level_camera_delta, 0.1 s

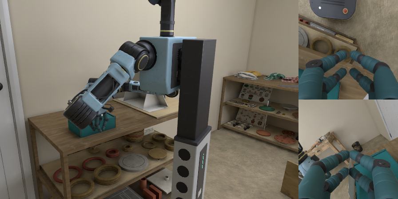R -294 363 1278, -65 13 -75, -57 57 60, 0, tips 19 -4 130, 19 9 130, -19 8 131, -19 -5 131. L -242 465 1044, 0 100 0, -42 0 -91, 4, tips 19 10 131, 19 -10 131, -19 -10 131, -19 10 131. Base. Camera 565, 1 28 96, 100 -2 0

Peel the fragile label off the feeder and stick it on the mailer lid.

R485525512501502500501t500502499i500496499m500495498r500505498 L460476538500468500501i500500500m500500500r500500500 B500500500
